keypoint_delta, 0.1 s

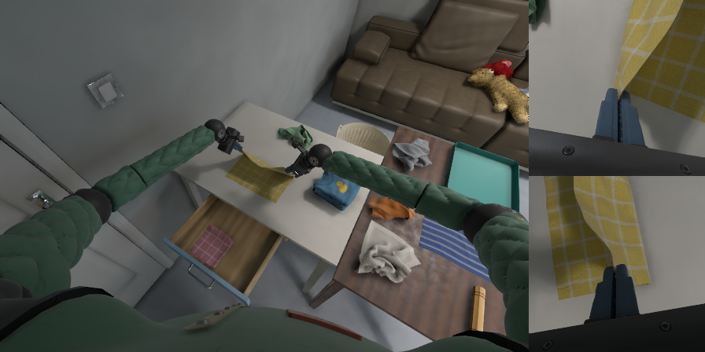R 108 820 634, -47 82 32, 53 -2 85, 2. L -121 823 769, 38 86 33, -43 48 -76, 2. Base. Head 6 53. Camera 1688, 0 81 59, 100 0 0

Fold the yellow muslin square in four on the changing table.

R490502487505502506501502498 L492503487499501499503497505 B500500500
